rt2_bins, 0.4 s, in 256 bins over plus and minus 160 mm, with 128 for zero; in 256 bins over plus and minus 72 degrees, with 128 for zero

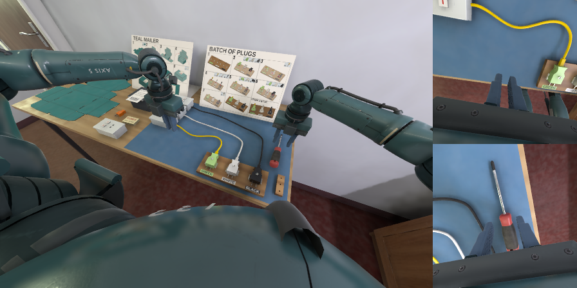R 555 -59 61, 1 1 -100, -6 -100 -1, 42. L 399 331 132, 0 0 -100, -6 -100 0, 13. Base. Head 23 49. Camera 101 30 480, 61 26 -75, 39 -92 0

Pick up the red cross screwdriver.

0 126 128 123 128 128 128 157 128 125 130 127 127 134 139 128 128 128 128 128
